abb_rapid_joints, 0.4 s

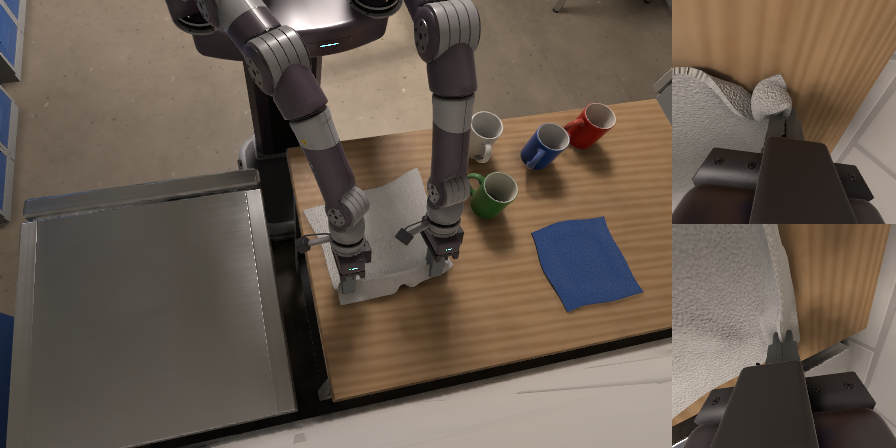R joints -23 73 6 54 -23 25 -48, 649 24 53, 43 0 -90, 90 1 43, 3. L joints 4 62 15 69 10 9 77, 645 221 53, 44 0 -90, 90 0 44, 6. Torso joints 804. Camera 875 -119 987, -37 14 -92, 20 98 7
T_ROB_R: MoveAbsJ [-23.2,73.3,6.5,53.7,-23.4,24.7,-47.9], vmax, fine, tool0;
T_ROB_R: g_MoveTo 2.9;
T_ROB_L: MoveAbsJ [3.6,61.6,14.9,68.5,9.6,8.8,77.4], vmax, fine, tool0;
T_ROB_L: g_MoveTo 6.3;
Set_torso [804.3];

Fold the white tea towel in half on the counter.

T_ROB_R: MoveAbsJ [-23.4,72.4,7.2,54.3,-25.2,24.2,-46.1], vmax, fine, tool0;
T_ROB_R: g_MoveTo 4.9;
T_ROB_L: MoveAbsJ [3.7,60.9,14.8,69.0,8.9,9.1,78.1], vmax, fine, tool0;
T_ROB_L: g_MoveTo 3.2;
